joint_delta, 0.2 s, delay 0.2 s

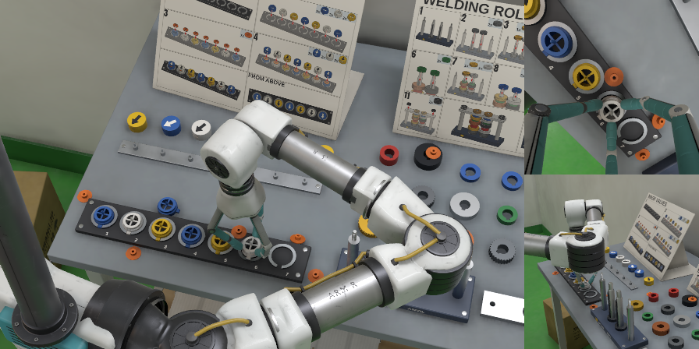R joints 91 45 -85 123 -93 97 -44, 386 -119 38, 1 -6 -100, 53 -85 6, 30, tips 0 -21 199, 18 11 199, -18 11 199. Torso joints 291. Base. Camera -313 -524 1468, 49 26 -83, 41 -91 -4

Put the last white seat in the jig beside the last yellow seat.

R498486494500488506536485t500506499i493495498m507495498 B500500500
